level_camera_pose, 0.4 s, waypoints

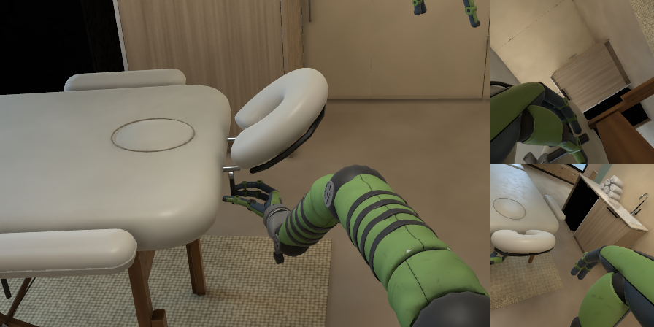R 373 461 1399, 0 100 0, -59 0 81, 118, tips 15 -28 141, 23 110 144, 6 110 144. L -96 887 1450, -84 0 54, -54 0 -84, 26, tips 15 -21 147, 23 -62 144, 6 -62 143. Camera 1483, -4 48 87, 100 8 0
R593615600500600500441500581118t500500500i500500500m500500500 L476722613416500554446500416026t500500500i500500500m500500500

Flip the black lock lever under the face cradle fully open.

L476722613416500554446500416018t500499500i500507500m500506500
